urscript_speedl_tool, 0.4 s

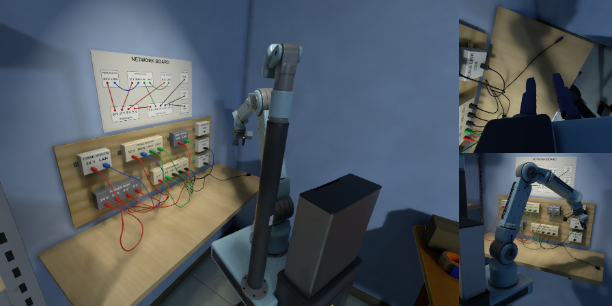R 74 388 1184, 0 91 42, 100 1 -3, 25. Base. Camera 1496, 2 36 93, 100 -6 0

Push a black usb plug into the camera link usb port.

speedl(in_tool([0.034, 0.193, 0.077, -0.51, 0.00, 1.12]), a=5)
rq_move(167)
set_base([0.000, 0.000, 0.000])
